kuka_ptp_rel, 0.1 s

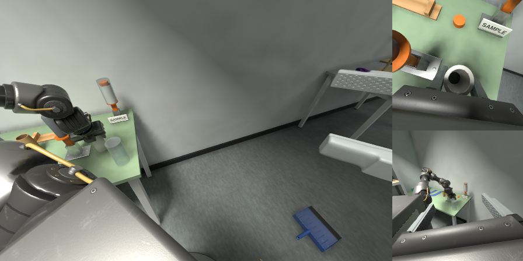R joints 88 35 -33 143 -47 1 -60, 316 -9 453, 2 100 -7, 99 0 17, 110. L joints 35 117 -64 126 -50 -28 -14, 256 695 68, 25 47 -85, 88 -47 0, 48. Torso joints 582. Camera 120 48 536, 62 42 -66, 56 -83 0

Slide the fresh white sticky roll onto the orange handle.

L: PTP_REL {A1 -0.22, A2 1.58, A3 2.49, A4 0.53, A5 -1.62, A6 2.11, A7 0.71}
L: GRIP(47.1)
